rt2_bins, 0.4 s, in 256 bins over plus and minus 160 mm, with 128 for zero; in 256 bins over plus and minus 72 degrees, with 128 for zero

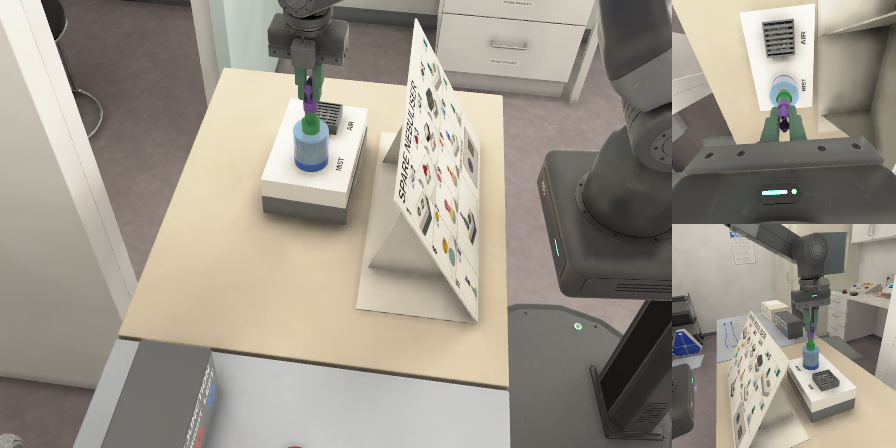R 570 -110 1038, 0 -1 -100, -99 17 0, 12. Base. Camera 511 755 1737, 1 -65 -76, -100 -3 1

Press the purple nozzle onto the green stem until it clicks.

0 128 128 128 128 128 128 188 128 128 128
